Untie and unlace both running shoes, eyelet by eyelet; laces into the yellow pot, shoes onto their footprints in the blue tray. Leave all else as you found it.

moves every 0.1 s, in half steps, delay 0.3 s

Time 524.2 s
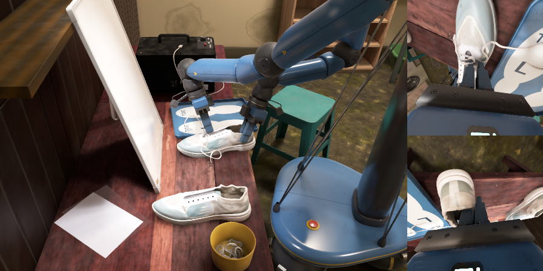C537 R534695501466589470534482408009e627633549 L505691509533590473490532594001e547608482

L503488497
L505474494
L505468494499500498500
L505472494
L503484497
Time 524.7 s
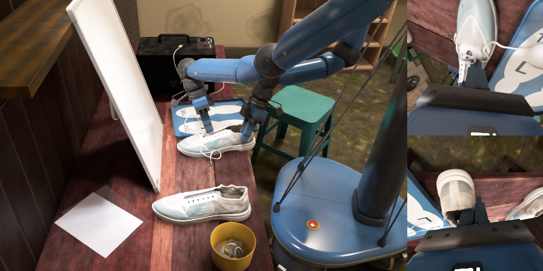C537 R534695501466589470534482408009e627633549 L506688508533591473490532594001e549611480

hold
hold
hold
hold
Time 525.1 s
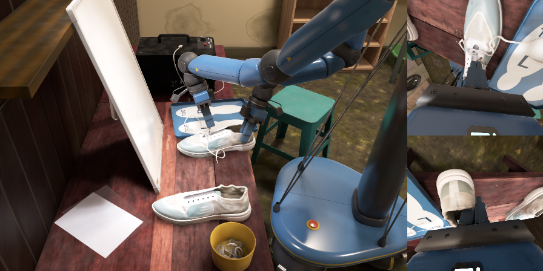C537 R534695501466589470534482408009e627633549 L506684508533590473490532594001e550613479

hold
L496488487502498501500
L494478473506498507500
L495480470512500513500
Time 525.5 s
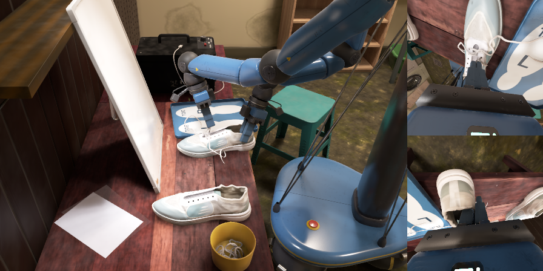C537 R534695501466589470534482408009e627633549 L506684508533590472490533594001e550613479

L497482474516500520500
L495476468517498524500
L494474458515498523500
L492494450510498507500
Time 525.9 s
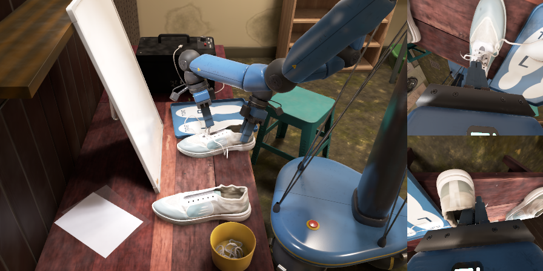C537 R534695501466589470534482408009e627633549 L505680503526594479487525596001e559621471

L492520450504498491500
L493534462498498480500
L497538476495498476500
L499536482497498484500
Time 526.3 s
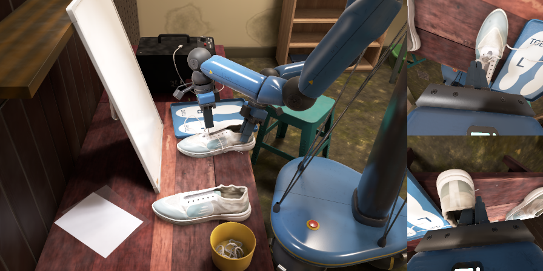C537 R534695501466589470534482408009e627633549 L504678493517598489483514598001e564625463

L498530486502498493500
L499518490
hold
hold
